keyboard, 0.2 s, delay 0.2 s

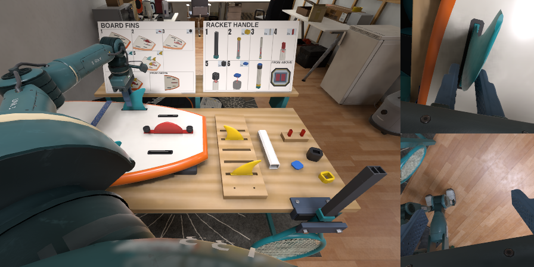R 572 180 -39, 0 100 0, 78 0 -63, 110. L -290 396 620, 0 100 0, 0 0 -100, 22. Base. Head 39 43. Camera 507, 0 68 73, 100 0 0

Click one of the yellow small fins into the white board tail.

L> r5 z8
